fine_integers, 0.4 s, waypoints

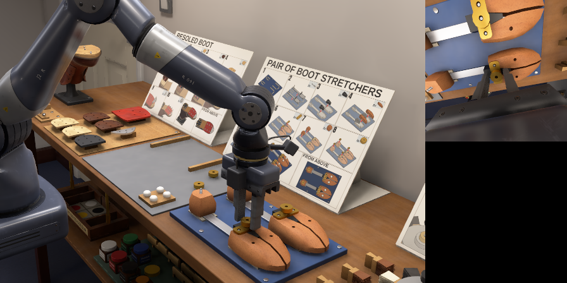R 384 -415 66, -1 0 -100, 2 -100 0, 33. Base. Camera -248 -1079 577, 59 72 -36, 78 -63 2
38407,-41483,6585,31370,357,-228,3316,0,0,0

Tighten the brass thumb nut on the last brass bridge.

38411,-41567,6493,27974,14108,-180,3316,-50,-66,0
